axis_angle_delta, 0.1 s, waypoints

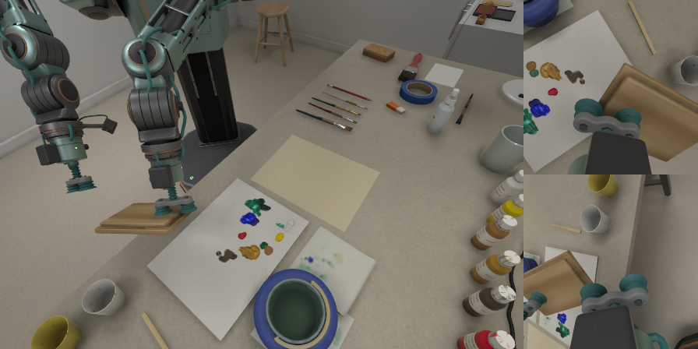R 730 -165 162, 68 8 -73, -32 -86 -39, 40. L 798 26 145, 57 -2 -82, -2 -100 1, 0. Camera 1080 187 564, -63 2 -77, 11 99 -7

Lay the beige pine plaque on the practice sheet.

right position: 0.1 -0.8 0.2; rotation: -0.96 -0.28 0.07 0.2
left position: 0.0 0.0 0.0; rotation: 0.32 0.04 0.95 1.4
